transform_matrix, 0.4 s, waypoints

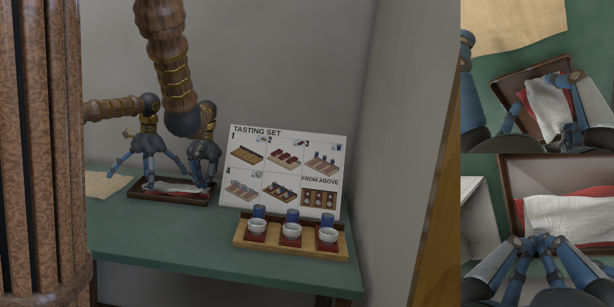R 754 -226 29, 0 0 -100, 71 70 0, 0, tips 0 -8 179, 11 0 180, 0 7 181, -11 0 180. L 699 -26 50, 6 3 -100, 89 46 7, 85, tips 0 35 179, 139 0 161, 0 -70 179, -139 0 161. Base. Camera -776 -558 617, 95 14 -28, 17 -98 6
right matrix: -0.703 0.711 -0.001 0.754 0.711 0.703 0.001 -0.226 0.002 0.000 -1.000 0.029; gripper: 0.000; thumb: 0.000 -0.008 0.179; index: 0.011 0.000 0.180; middle: 0.000 0.007 0.181; ring: -0.011 0.000 0.180
left matrix: -0.456 0.888 0.065 0.699 0.890 0.455 0.026 -0.026 -0.006 0.069 -0.998 0.050; gripper: 0.085; thumb: 0.000 0.035 0.179; index: 0.139 0.000 0.161; middle: 0.000 -0.070 0.179; ring: -0.139 0.000 0.161
base: 0.000 0.000 0.000

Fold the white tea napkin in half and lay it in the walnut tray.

right matrix: -0.709 0.705 -0.005 0.754 0.705 0.709 0.007 -0.226 0.008 0.002 -1.000 0.028; thumb: 0.000 0.022 0.158; index: -0.032 0.000 0.146; middle: 0.000 -0.036 0.147; ring: 0.032 0.000 0.146
left matrix: -0.456 0.890 0.014 0.688 0.890 0.456 0.002 -0.033 -0.004 0.014 -1.000 0.050; gripper: 0.086
base: 0.000 0.000 0.001
